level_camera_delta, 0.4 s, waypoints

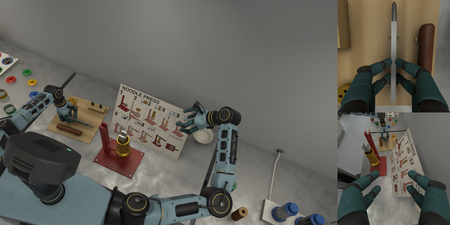R 186 901 573, -63 71 32, 46 0 89, 58, tips 19 -37 131, 19 37 131, -19 38 131, -19 -37 131. L -390 1253 757, 23 97 -7, -29 0 -96, 3, tips 19 9 130, 19 -10 130, -19 -10 130, -19 9 130. Base. Camera 1281, 11 82 56, 99 -13 0

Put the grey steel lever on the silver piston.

R500500500500500500501t500499500i500500500m500500500r500500500 L500462499500500500497t500476485i500537472m500535474r500464473 B500500500
